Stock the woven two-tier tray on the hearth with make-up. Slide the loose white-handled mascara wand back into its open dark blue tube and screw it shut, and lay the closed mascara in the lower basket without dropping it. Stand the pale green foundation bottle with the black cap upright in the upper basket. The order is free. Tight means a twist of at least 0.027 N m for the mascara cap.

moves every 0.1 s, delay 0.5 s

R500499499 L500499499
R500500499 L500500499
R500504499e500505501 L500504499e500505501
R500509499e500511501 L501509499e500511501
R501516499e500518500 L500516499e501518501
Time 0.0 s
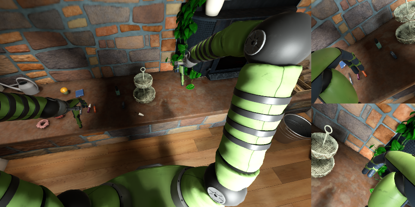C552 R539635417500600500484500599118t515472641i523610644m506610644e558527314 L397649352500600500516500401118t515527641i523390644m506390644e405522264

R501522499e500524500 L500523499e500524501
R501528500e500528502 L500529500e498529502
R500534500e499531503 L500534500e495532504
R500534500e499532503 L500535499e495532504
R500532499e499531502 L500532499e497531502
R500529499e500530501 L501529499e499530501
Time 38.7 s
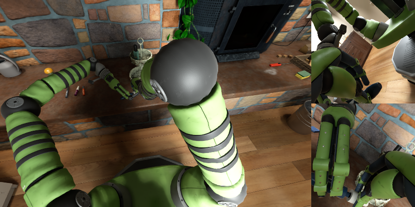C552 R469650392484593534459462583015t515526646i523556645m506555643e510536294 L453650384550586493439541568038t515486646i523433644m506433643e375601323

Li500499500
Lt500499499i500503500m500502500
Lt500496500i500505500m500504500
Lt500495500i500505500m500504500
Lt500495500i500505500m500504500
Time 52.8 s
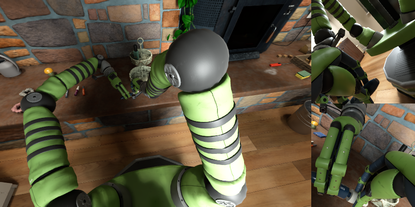C552 R468652392476593530456463581015t515526647i524556645m506555643e516536301 L453651384542588479445544571020t515475647i523440644m506439644e385603330

R497499497 L501499500501501501500
R498498499497499497500 L501498499506502505500
R497498500493498494500 L502497498511503510500
R498497502490498492500 L503496497516504514500
R498497502489497491500 L504496496519505515500t501486499i499510497
R498497502489497491500t502515499i497488495m500498500 L504497496520505516500
R498497502489497491500 L504497496520505516500
R498498503489498491500 L504497496520504516500
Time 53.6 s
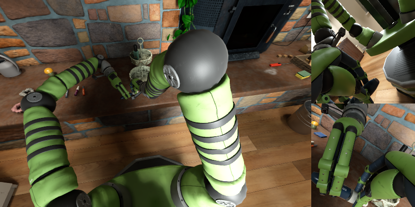C552 R467652392477593528455464582015t516525647i524556645m506555643e516536301 L453651384540589480444541572020t515475647i523440644m506439644e385600330

R498498503489498491500 L504497496520504516500
R498498503489498491500 L504498496520505516500
R498497503489497492500 L503498496519505515500
R499498502492498494500 L503498497514504511500
hold
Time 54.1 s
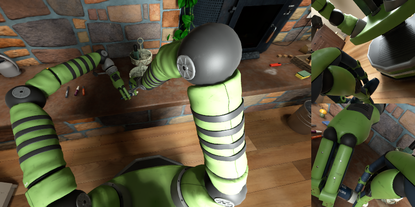C552 R466651392489599512448484584015t516526646i523556645m506555644e524535306 L453651384518598504444507583020t515475647i524440644m506439644e385586325

hold
L500499499501500501500
hold
hold
Rt501507500i499494497m500499499
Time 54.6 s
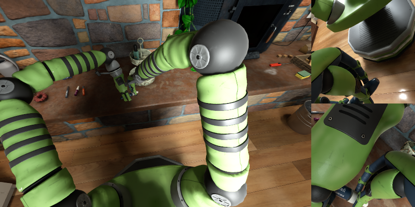C552 R466651393499600500445500584015t516526646i523556645m506555644e530537314 L453650384502597525450479584020t515475647i524440644m506439644e387575320

Rt499500500i500500501m500499500
R501499499501500501500t500499500i500501500m500501500
R501499499502500502500t500498500i500501500m500502500 L500499500499500499500
R502500497507502506500t500498500i500502499m500503500 L499499501494498495500
R503502496511503509500t500497500i500502499m500503500 L498499502488497490500t502486500m499507497
R503503494516504513500t500492500i499508499m500508500 L497500503483496486500
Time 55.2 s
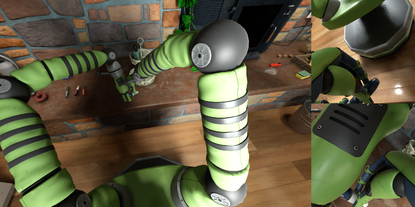C552 R466651393500600499445501584016t516525646i524557645m506555644e530537314 L453650384501596527450477584020t515475647i524440644m506439644e387574319

R503503493518504515500t500494500i499506499m500506500 L497500503481496484500
R504503493520504516500t500497500i500503499 L497501503480495484500
R504502494520505516500 L498501503480495484500
R504503495521505516500 L498501503480495484500
R503504496521505516500 L497502503480495484500
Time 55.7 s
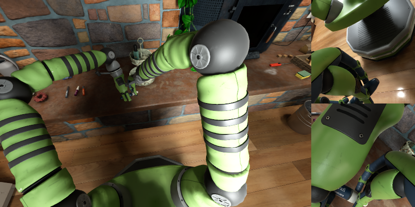C552 R466652392493600506447491584023t515522647i524560645m506559644e525536308 L453650384506598520448486584020t516474647i524440645m506439644e386579321

R504504496521505516500e458522499 L497502503480495484500
R503504496521505516500e459526505 L497502503480495484500
R503504496520505516500e459531509 L498502502481495484500
R503504496520505517500 L498503502481496484500
R503504496520505517500 L498504502481496484500
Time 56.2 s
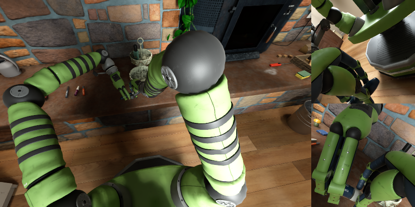C552 R466653392474591532457460581033t515517647i523565644m506564644e510538299 L453651384527596494443520580019t516474647i524440645m505439644e385593327

R502504496521505517500 L498504502480496484500
R501505496521505516500 L498504501480495484500
R501506497521504516500 L498504501480495484500t500487499i498511496
R501506497520504516500 L498504501480495484500
R501506497520504517500t500503500i500497500m500497499 L499504501480495483500
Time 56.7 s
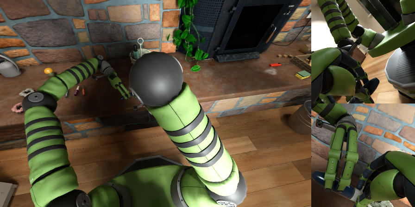C552 R466653392458569559476429566033t515517647i523565644m506564644e495549302 L453651384549582471447555565019t516474647i524440645m505439644e386608332

R500506497520505517500i500499499m500498499e473555520 L499504500480495483500
R500505498520505516500t500508501i499496499m500497499e470556510 L499503500481496484500
R500504498515503512500t500502500i500499500m501500500e475544503 L499502499486497489500
Rt500506500i499496499m500498499e485527500
Rt500498500i500500501m500500501
